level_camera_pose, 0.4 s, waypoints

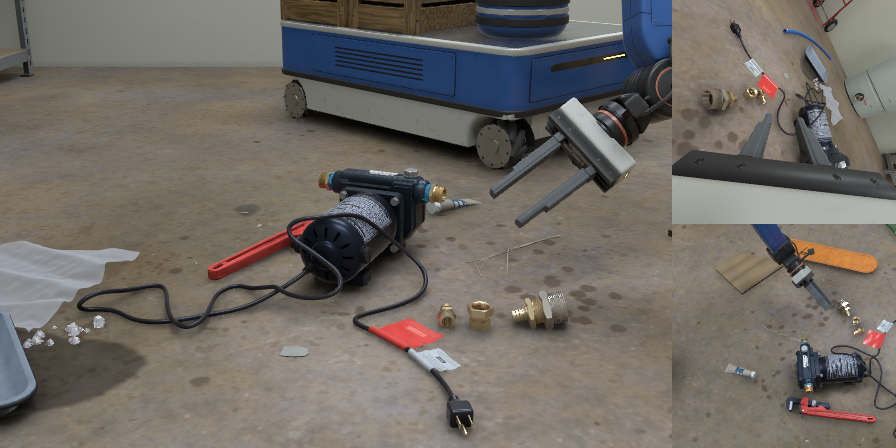R 242 373 1132, -81 52 -28, -58 -62 53, 44. Camera 511, 0 33 94, 100 1 0
R560593533419552472442438553044

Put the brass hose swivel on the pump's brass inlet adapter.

R557602517426556462441475577044
